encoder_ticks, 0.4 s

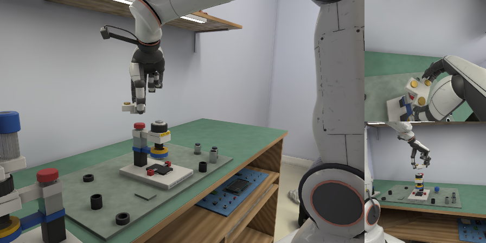R joints -17 1 96 -45 64 34, 637 102 238, 2 2 -100, 91 -40 1, 82, tips 21 16 177, 34 119 178, 9 119 178, -15 61 80, -31 60 72. Torso joints 328. Base. Camera -117 462 359, 80 -56 -21, -57 -82 1
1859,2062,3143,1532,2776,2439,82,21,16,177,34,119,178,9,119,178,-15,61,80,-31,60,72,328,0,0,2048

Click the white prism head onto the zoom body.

1819,2052,3154,1398,2934,2617,68,23,49,172,32,101,177,8,103,175,-15,61,79,-30,59,72,328,0,0,2048
